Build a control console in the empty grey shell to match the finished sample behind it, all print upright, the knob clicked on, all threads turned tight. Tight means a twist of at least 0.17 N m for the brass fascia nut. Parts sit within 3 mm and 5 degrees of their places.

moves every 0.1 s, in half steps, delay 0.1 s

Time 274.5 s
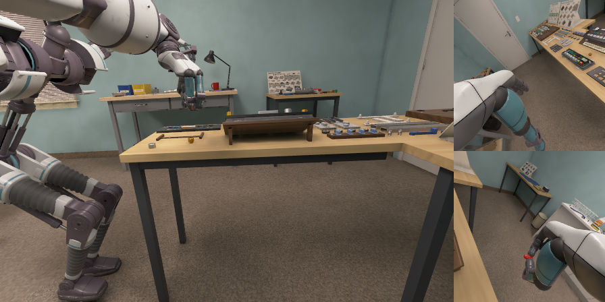C518 R474517396503600496552495415000t525542633i528569635m508556579e417461316 L428462603501600500400501495119t522514652i530370654m506370654e292437616

B510534479
B510533479
B510532480
B510531480
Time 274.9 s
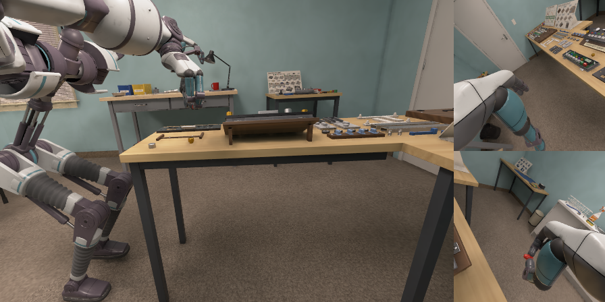C518 R474517400503600495547495412000t525542633i528569635m508556579e412461324 L441462610501600500400501501119t522514652i530370654m506370654e307437632

B509531481
B509530482
B509528482
B508527483
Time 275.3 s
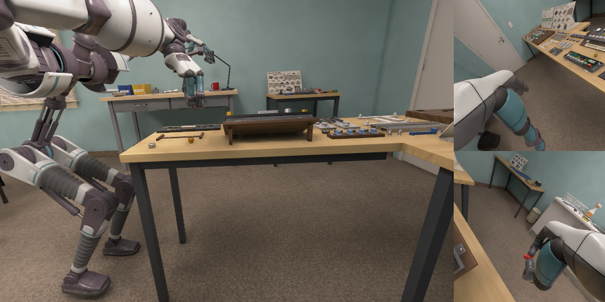C518 R474517404503600495542495409000t525542633i528569635m508556579e408461332 L454462615501600500400501507119t522514652i530370654m506370654e321437645

B508526484
B507525484
B507524485
B507522486
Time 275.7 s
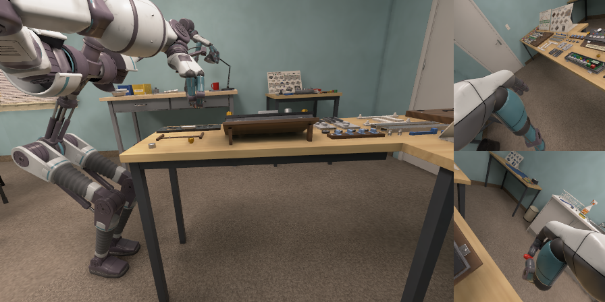C518 R474517408502600495537495407000t525542633i528569635m508556579e404461339 L465462619501600500401501512119t522514652i530370654m506370654e334437655

B506521487
Rt500504499i500497499 B506520488
B506519489
B505517489
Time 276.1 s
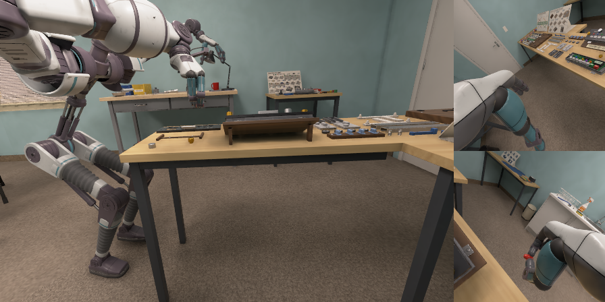C518 R474517410502600495533495406000t525542633i527569635m508556579e402461344 L474462622501600500401501516119t522514652i530370654m506370654e344437664

B504515490
B504514491
B504513492
B503512493
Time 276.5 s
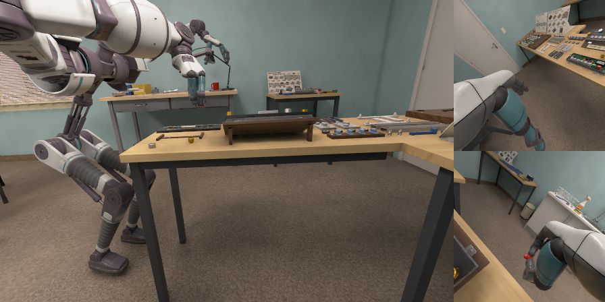C518 R475517412502600495530495405000t525543633i527569635m508556579e400461348 L480462624501600499402501519119t522514652i530370654m506370654e352437669

B503510494
B503508495
B502507496
B501505497
